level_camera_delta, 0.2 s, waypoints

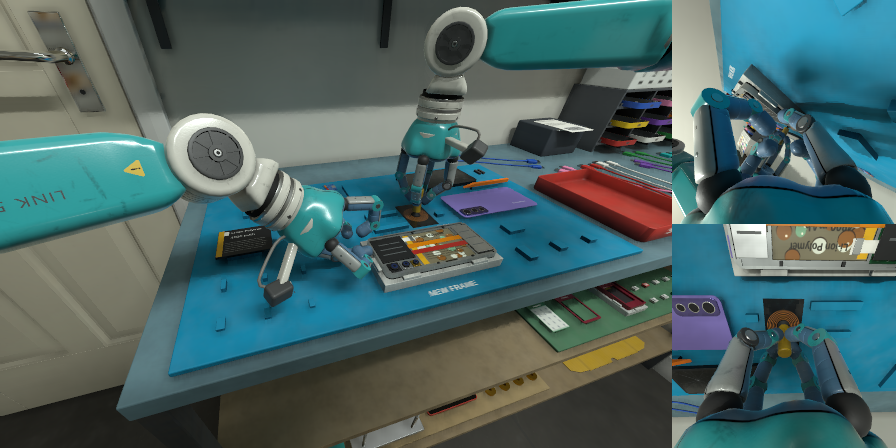R 142 215 389, -2 100 -1, -88 -1 48, 7, tips 0 -10 122, 10 0 123, 0 10 122, -10 0 122. L 40 228 266, 73 65 21, -62 76 -19, 5, tips 0 0 123, 19 0 91, 0 -19 91, -19 0 91. Base. Head -27 35. Camera 259, 0 57 82, 100 0 0

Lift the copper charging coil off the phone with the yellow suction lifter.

R499507500501500494493t500523484i469500475m500469475r531500475 L505501501500500499501t500501500i500500500m500500501r500500500 E500500
